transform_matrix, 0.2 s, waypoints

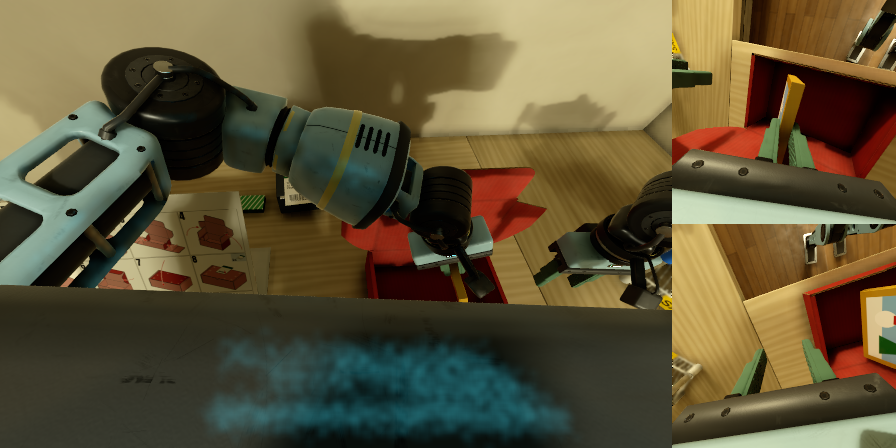R 314 -383 956, 1 -1 -100, 0 100 -1, 50. L 329 -201 958, 4 -40 -92, -7 91 -40, 14. Base. Head 2 56. Camera 100 2 1419, 56 2 -83, 4 -100 0
right matrix: -1.000 -0.002 0.011 0.314 -0.002 1.000 -0.009 -0.383 -0.011 -0.009 -1.000 0.956; gripper: 0.050
left matrix: -0.996 -0.074 0.044 0.329 -0.085 0.914 -0.397 -0.201 -0.010 -0.399 -0.917 0.958; gripper: 0.014
base: 0.000 0.000 0.000
head: 0.039 0.971

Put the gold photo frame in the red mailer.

right matrix: -1.000 -0.002 0.014 0.314 -0.002 1.000 -0.010 -0.383 -0.014 -0.010 -1.000 0.955
left matrix: -0.997 -0.050 0.066 0.329 -0.082 0.738 -0.670 -0.224 -0.015 -0.673 -0.739 0.895; gripper: 0.011
base: -0.001 0.000 0.000
head: 0.032 0.963
